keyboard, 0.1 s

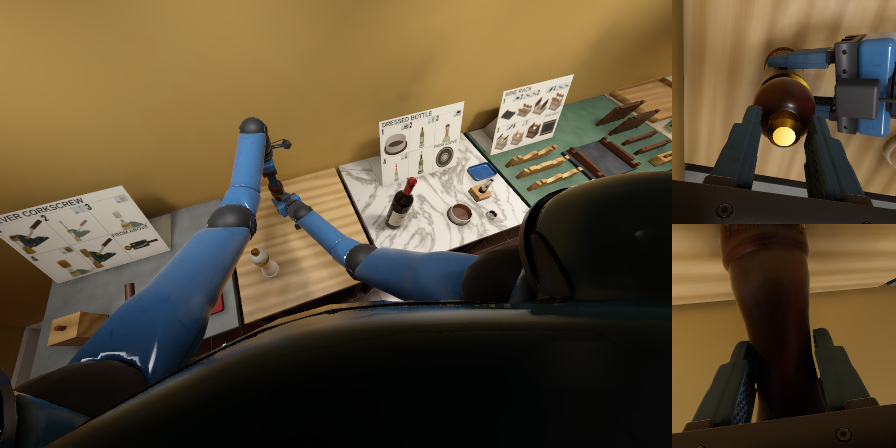R -241 802 549, -56 50 66, -77 -1 -64, 46. L -241 678 550, 0 100 0, 36 0 -93, 36. Base. Camera 897, 0 88 47, 100 0 0

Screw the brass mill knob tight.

R> x9 L> q12
